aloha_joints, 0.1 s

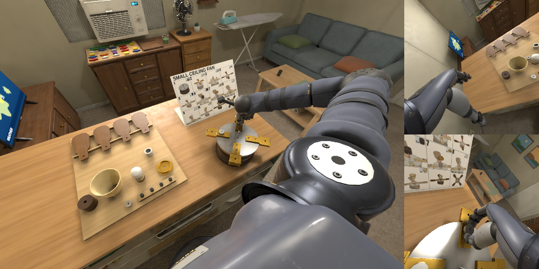R joints 80 86 -112 106 -141 67 -69, 413 -557 140, 0 0 -100, 37 -93 0, 21, tips 15 28 124, 24 64 125, 7 64 125, -9 40 63, -21 40 57. L joints 66 94 -38 138 86 -82 46, 380 332 432, 0 0 -100, -100 0 0, 96, tips 15 12 123, 21 -106 124, 4 -106 125, -13 -107 122, -28 -104 102. Torso joints 867. Base. Head -40 50. Camera 108 -49 715, 49 -41 -77, -64 -77 0
[1.160, 1.635, -0.663, 2.413, 1.497, -1.430, 0.811, 1.00, 0.015, 0.012, 0.123, 0.021, -0.106, 0.124, 0.004, -0.106, 0.125, -0.013, -0.107, 0.122, -0.028, -0.104, 0.102, 1.401, 1.502, -1.961, 1.858, -2.469, 1.176, -1.208, 0.22, 0.015, 0.028, 0.124, 0.024, 0.064, 0.125, 0.007, 0.064, 0.125, -0.009, 0.040, 0.063, -0.021, 0.040, 0.057, 0.867, 0.000, 0.000, 0.000, -0.695, 0.880]

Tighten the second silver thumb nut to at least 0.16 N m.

[1.158, 1.629, -0.664, 2.408, 1.493, -1.433, 0.810, 1.00, 0.015, 0.012, 0.123, 0.021, -0.106, 0.124, 0.004, -0.106, 0.125, -0.013, -0.107, 0.122, -0.028, -0.104, 0.102, 1.387, 1.389, -1.916, 1.766, -2.306, 1.396, -0.935, 0.05, 0.016, 0.041, 0.121, 0.023, 0.058, 0.124, 0.006, 0.058, 0.123, -0.010, 0.041, 0.061, -0.020, 0.040, 0.056, 0.867, 0.000, 0.000, 0.000, -0.694, 0.880]
